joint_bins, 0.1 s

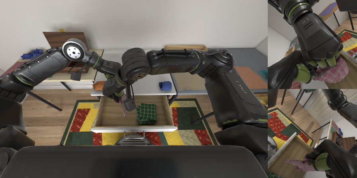R joints 87 15 -78 124 76 -75 17, 299 75 999, 15 -12 -98, 2 99 -12, 0, tips 14 39 125, 22 51 126, 3 49 127, -13 47 121, -28 49 109. L joints 71 50 -63 119 102 -66 -27, 380 78 1002, 4 -12 -99, 0 99 -12, 0, tips 15 -38 124, 22 -49 125, 4 -49 125, -12 -47 122, -28 -49 109. Torso joints 400. Base. Head 0 55. Camera 95 1 1362, 57 0 -82, 0 -100 0

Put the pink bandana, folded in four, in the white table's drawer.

124 125 122 128 120 128 133 0 128 128 128 128 128 128 128 128 128 128 128 128 128 128 128 119 133 127 131 124 136 122 0 128 128 128 128 128 128 128 128 128 128 128 128 128 128 128 128 128 128 128 128 128
